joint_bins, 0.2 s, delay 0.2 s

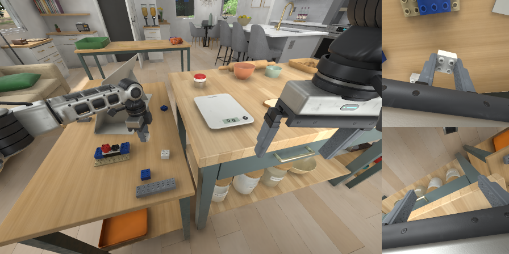R joints 106 53 -74 130 -63 105 -98, 291 -180 268, 0 0 -100, 0 100 0, 110. L joints 79 35 -84 76 81 -87 -52, 533 208 58, 0 0 -100, 100 -4 0, 30. Torso joints 330. Base. Camera 125 2 462, 76 2 -65, 3 -100 0

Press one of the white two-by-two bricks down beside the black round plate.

129 128 128 128 129 128 128 255 129 141 128 125 130 129 136 0 127 128 128 128
